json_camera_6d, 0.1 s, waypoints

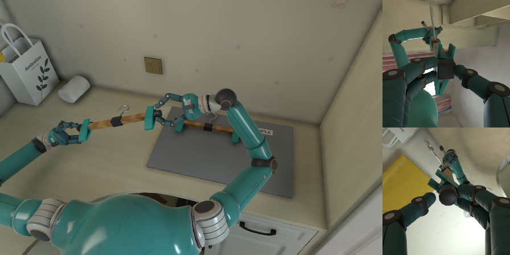R -108 -53 944, -95 17 27, 20 98 9, 30, tips 0 -24 145, 12 24 146, -12 23 146. L -434 6 1039, 87 -29 -39, -48 -62 -62, 21, tips 0 19 145, 12 -19 146, -12 -19 146. Base. Camera 987, -1 -67 -74
{"right": {"position": [-0.108, -0.053, 0.944], "rotation": [0.248, -0.136, 0.959, 0.196, 0.977, 0.088], "gripper": 0.030, "thumb": [0.000, -0.024, 0.145], "index": [0.012, 0.024, 0.146], "middle": [-0.012, 0.023, 0.146]}, "left": {"position": [-0.434, 0.006, 1.039], "rotation": [0.061, -0.727, 0.684, -0.484, -0.621, -0.617], "gripper": 0.021, "thumb": [0.000, 0.019, 0.145], "index": [0.012, -0.019, 0.146], "middle": [-0.012, -0.019, 0.146]}, "base": [0.000, 0.000, 0.000]}

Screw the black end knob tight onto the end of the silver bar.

{"right": {"position": [-0.108, -0.052, 0.946], "rotation": [0.226, -0.247, 0.942, 0.218, 0.956, 0.199], "gripper": 0.019, "thumb": [0.000, -0.017, 0.145], "index": [0.012, 0.019, 0.146], "middle": [-0.012, 0.018, 0.146]}, "left": {"position": [-0.433, 0.006, 1.037], "rotation": [0.062, -0.727, 0.684, -0.495, -0.617, -0.611], "gripper": 0.006, "thumb": [0.000, -0.007, 0.132], "index": [0.012, 0.001, 0.139], "middle": [-0.012, -0.002, 0.141]}, "base": [0.000, -0.001, 0.000]}
